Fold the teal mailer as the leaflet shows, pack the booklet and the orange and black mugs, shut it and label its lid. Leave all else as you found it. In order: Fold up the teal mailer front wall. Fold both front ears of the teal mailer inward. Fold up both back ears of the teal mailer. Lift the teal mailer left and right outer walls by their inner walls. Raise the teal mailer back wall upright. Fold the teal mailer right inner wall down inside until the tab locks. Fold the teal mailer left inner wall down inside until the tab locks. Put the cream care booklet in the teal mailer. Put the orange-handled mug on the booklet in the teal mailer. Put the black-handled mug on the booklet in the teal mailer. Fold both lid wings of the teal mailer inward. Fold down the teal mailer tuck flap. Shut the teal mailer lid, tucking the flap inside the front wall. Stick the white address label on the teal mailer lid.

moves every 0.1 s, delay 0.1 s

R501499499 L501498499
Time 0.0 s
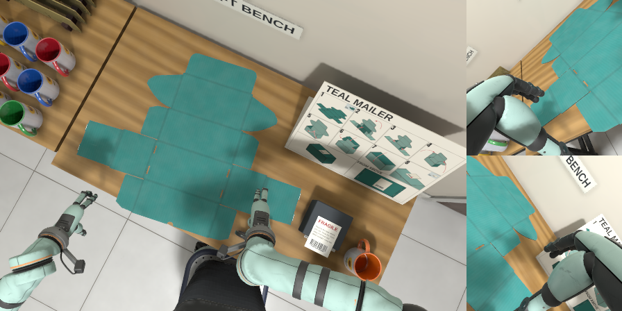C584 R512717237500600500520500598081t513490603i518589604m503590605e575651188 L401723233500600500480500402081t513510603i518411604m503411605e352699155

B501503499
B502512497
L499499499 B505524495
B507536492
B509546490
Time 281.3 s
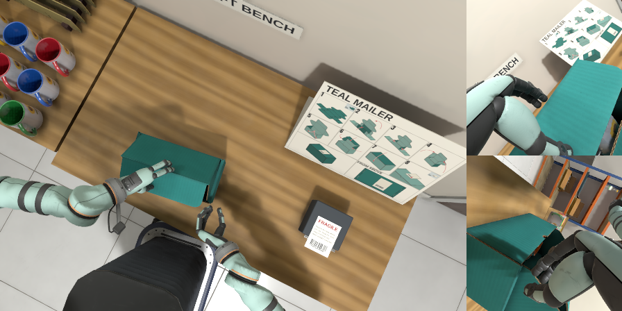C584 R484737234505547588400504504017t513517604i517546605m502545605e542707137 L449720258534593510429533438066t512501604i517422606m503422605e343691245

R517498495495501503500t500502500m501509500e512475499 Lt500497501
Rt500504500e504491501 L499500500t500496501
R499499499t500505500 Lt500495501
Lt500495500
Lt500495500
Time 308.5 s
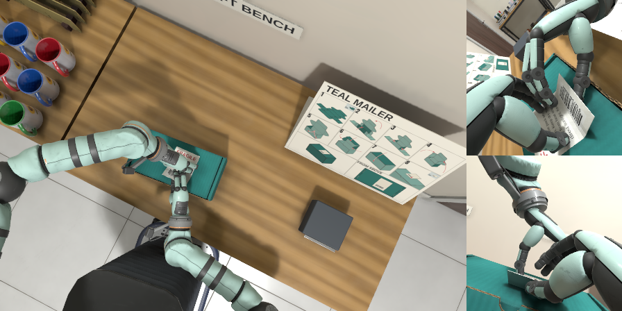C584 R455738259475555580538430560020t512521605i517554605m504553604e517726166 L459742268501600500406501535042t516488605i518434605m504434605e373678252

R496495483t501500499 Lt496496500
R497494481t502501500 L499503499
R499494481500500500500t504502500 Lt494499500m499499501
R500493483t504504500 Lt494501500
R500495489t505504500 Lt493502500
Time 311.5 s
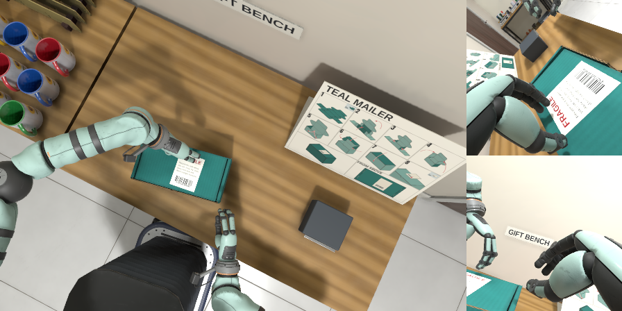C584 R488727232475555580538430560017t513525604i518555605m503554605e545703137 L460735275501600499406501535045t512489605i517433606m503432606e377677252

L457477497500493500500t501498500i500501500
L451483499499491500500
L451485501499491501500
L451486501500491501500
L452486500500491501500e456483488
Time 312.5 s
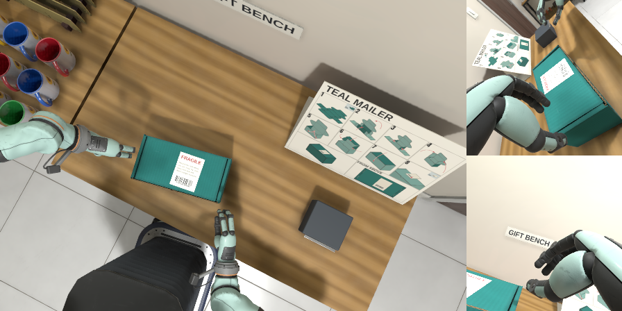C584 R488726232475555580538430560017t513525604i518555605m503554605e545703137 L421719274500600500401500510042t513488605i517433605m504433605e335659247

L500499500
R501498499t499496500i500503500m500504500 L502499499
R509495497t499491500i500509500m500509500 L512502498500501500500
R518492495t500486500i500514500m500514500 L525506496500503500500
R527489494t500483500i500517500m500517500 L538510495500504500500
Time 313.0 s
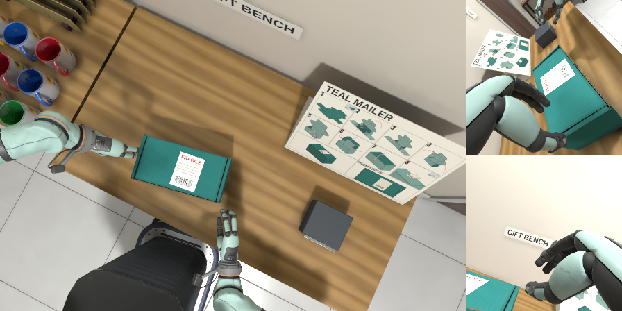C584 R490725232475555580538430560027t513520604i518560606m503559605e546701136 L425720274500600500401500512042t513488605i517433605m504433605e337660248

R532487493t500481500i500518500m500518500 L547512495500505500500
R529488493t500481500i500518499m500519500 L550513495500506500500e547513511
R522490495t500482499i499514499m500517500 L550513494500505499500e549513508
R512494497i499509499 L550513494501505499500e550515504
Ri500506499 L547514495501505499500e550517500
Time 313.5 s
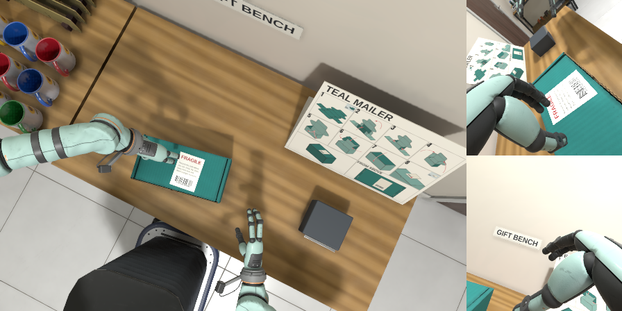C584 R505720229475555580538430560081t513493604i518585605m503586605e552684130 L451728271500600499402500521042t513488605i517433605m504433605e359666254

L536518496500504499500
L522522497
L509523498501501499500
L501520499
L498514498
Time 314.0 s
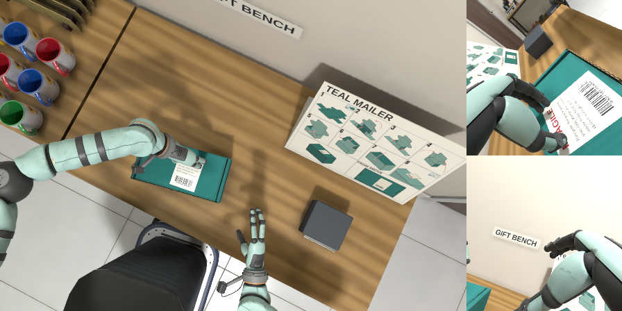C584 R505720229475555580538430560081t513489603i518590604m503589605e553683130 L465739270500600499404501527042t513487605i517433605m504433605e378676252

L498507496
R499499499 L496504491
L494504487
L493504484
L492504482t505499500
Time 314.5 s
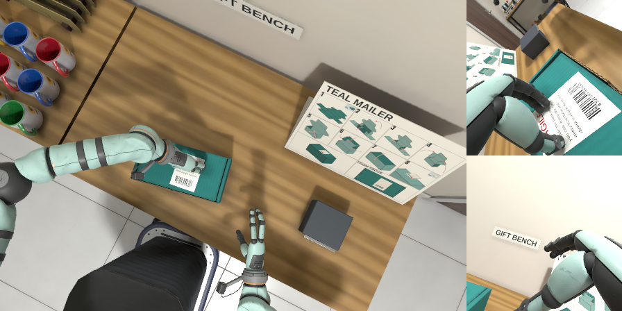C584 R505720229475555580538430560081t513489603i518590604m503589605e553683130 L464742266501600500404501527042t509488604i517433605m503434605e376678252

L492504481t506500500
L492504481m500500501e492496501
L492504481t506500501
L492504482t506500501i501501500m500499501
L493503484
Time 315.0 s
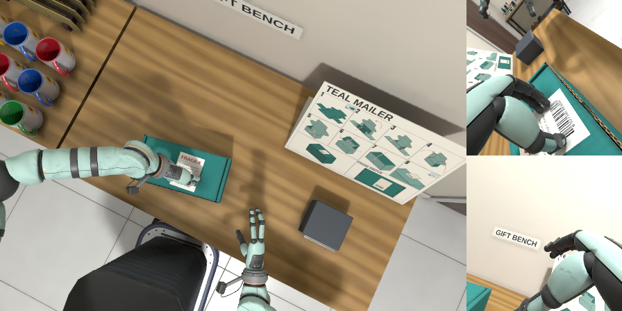C584 R505720229475555580538430560081t513489603i518590604m503589605e552683130 L461742257501600500404501527041t512487604i517434605m503435605e372675253

L494503487
hold
L497503496i499500500
hold
hold
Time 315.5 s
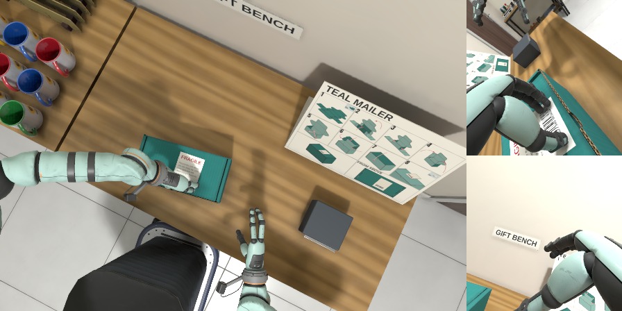C584 R505720229475555580538430560081t513489603i518590604m503589605e552683130 L460742253501600500404501527041t514487605i518434605m503434605e370673254

hold
Lt502500500m501498501
R498499500
Lt501500500
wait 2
L498500499t500506500i500494500m500492501
L498496499t500513500i500489500m500484501
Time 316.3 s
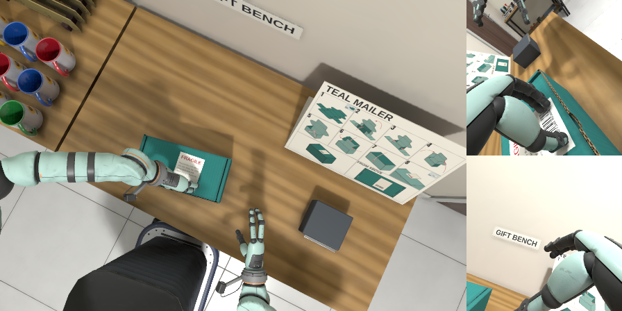C584 R505720229475555580538430560081t513489603i518590604m503589605e552684130 L460742253501600500404501527041t514488605i517434605m504434605e370673253

L498488499t499520499i500484500m500476499
L498481499t499519498i500483499m500478498
L495476500i500487499m500489499
L490473501500499500500t499506499m500497500
L477475505500497500500
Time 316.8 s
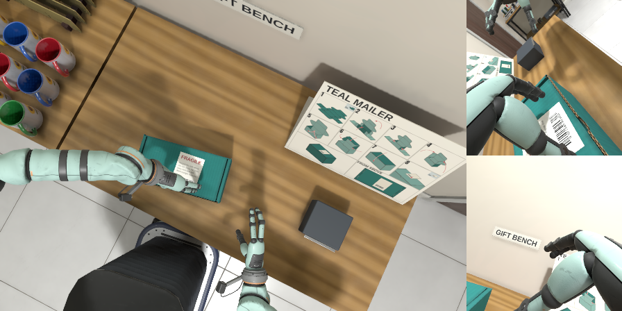C584 R505720229475555580538430560081t513489603i518590604m503589605e552684130 L458734254501600500404501527081t513510603i517412605m504408605e368669254

L464479508500495500500m500502500e465481498
L457483510500493500500e462481496
L455486510499492501500
L454488510499493501500
L454487510500493501500
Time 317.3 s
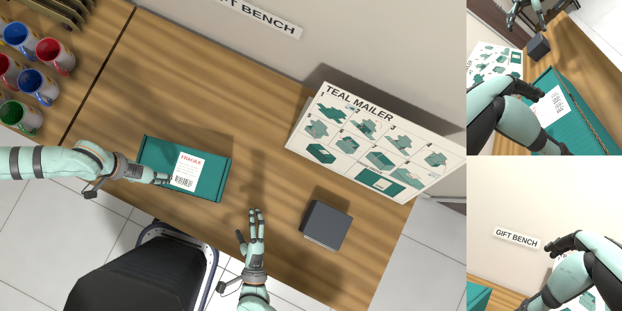C584 R505720229475555580538430560081t513489603i518590604m503589605e553684130 L438724259501600500401501515081t513511603i517413605m504411605e350659252

L455488510500492501500
L456488510500493501500
L463489508500494501500
L471492506499495501500
L484495503
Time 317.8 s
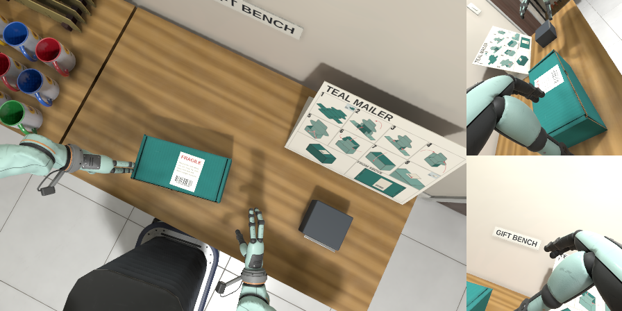C584 R505720229475555580538430560081t513489603i518590604m503589605e553684130 L416718264500600500400500502081t513511603i517413605m504411605e329654243

hold
hold
hold
hold
hold
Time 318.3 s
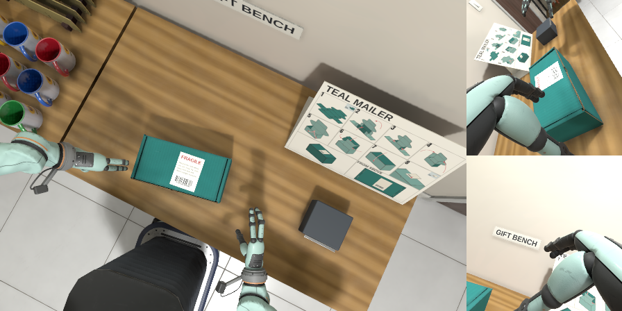C584 R505720229475555580538430560081t513489603i518590604m503589605e553684130 L414718265499600499400499501081t513511603i517413605m504411605e326653241

hold
hold
hold
hold
hold
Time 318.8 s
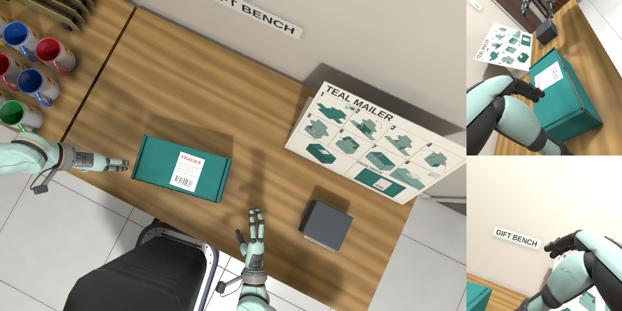C584 R505720229475555580538430560081t513489603i518590604m503589605e553684130 L414718265499600499400499501081t513511603i517413605m504411605e326653242

hold
hold
hold
hold
hold
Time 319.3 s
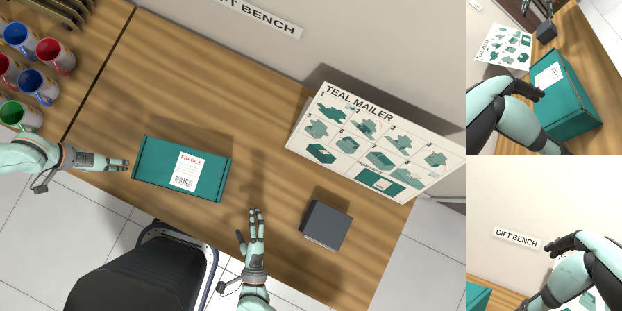C584 R505720229475555580538430560081t513489603i518590604m503589605e553684130 L414718265499600499400499501081t513511603i517413605m504411605e326653242

done
